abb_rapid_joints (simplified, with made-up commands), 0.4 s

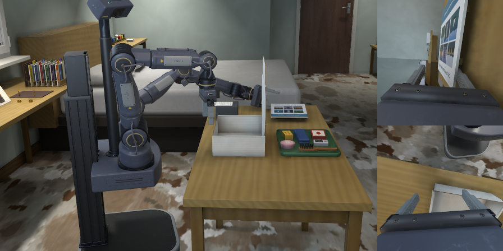R joints 0 -4 -1 98 -20 86 0, 350 -316 155, 0 0 -100, 0 100 0, 110. L joints 19 60 15 51 67 30 -18, 819 239 55, 84 -50 -21, -20 7 -98, 76. Torso joints 285. Base. Camera 37 -1965 643, 13 95 -30, 99 -15 -4
T_ROB_R: MoveAbsJ [0.1,-3.9,-1.2,98.0,-20.2,85.6,0.2], v10, fine, tool0;
T_ROB_R: g_MoveTo 110.0;
T_ROB_L: MoveAbsJ [19.3,60.1,15.0,50.6,67.1,30.2,-18.3], v10, fine, tool0;
T_ROB_L: g_MoveTo 76.1;
Set_torso [284.9];
Set_base [0.0,0.0,0.0];

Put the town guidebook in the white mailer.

T_ROB_L: MoveAbsJ [19.3,60.0,14.8,50.6,66.9,30.3,-17.9], v10, fine, tool0;
T_ROB_L: g_MoveTo 36.1;
Set_base [0.0,0.1,0.0];
